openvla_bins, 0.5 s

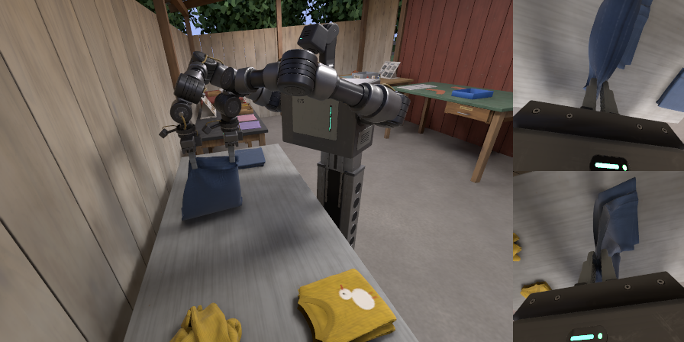R -238 -25 918, 8 86 50, -20 -47 86, 11. L -96 -50 932, 1 85 53, -19 -52 83, 8. Base. Camera 680, -9 -89 -45

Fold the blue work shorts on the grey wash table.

125 95 111 128 128 128 14 125 95 112 128 128 128 13 128 128 128
